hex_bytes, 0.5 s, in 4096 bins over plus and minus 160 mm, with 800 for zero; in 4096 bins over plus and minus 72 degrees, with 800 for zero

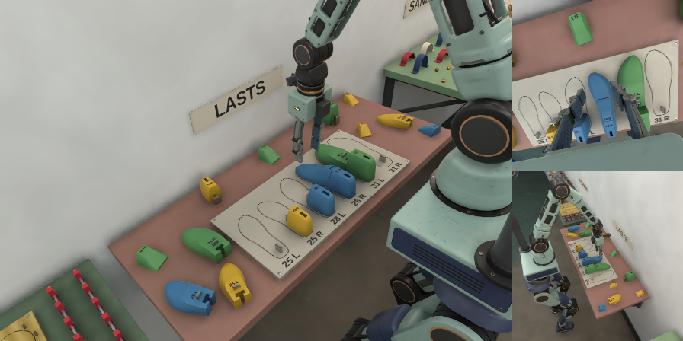R 76 625 821, -5 100 5, 72 0 70, 59. Base. Camera 724, -6 64 76, 100 10 0

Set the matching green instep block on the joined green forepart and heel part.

D767C298180A8687A392E800800800
